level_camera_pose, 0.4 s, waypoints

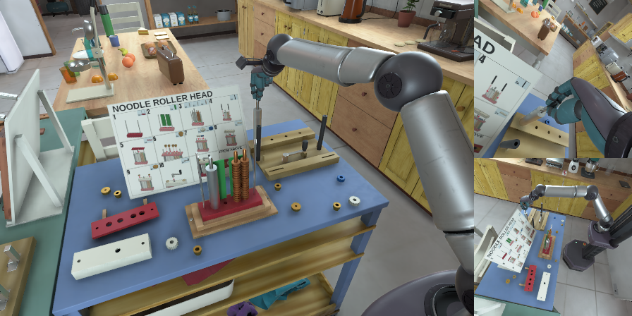R 60 421 883, -3 99 11, -25 -11 96, 0, tips 15 40 124, 24 55 125, 5 54 125, -10 41 56, -22 41 51. Base. Camera 645, -2 61 79, 100 3 0
R515605471497599511475489596000t500500500i500500500m500500500r500500500l500500500 B500500500

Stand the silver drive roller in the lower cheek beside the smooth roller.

R515604471t501509497i499495498m500496498r500502499l501499500
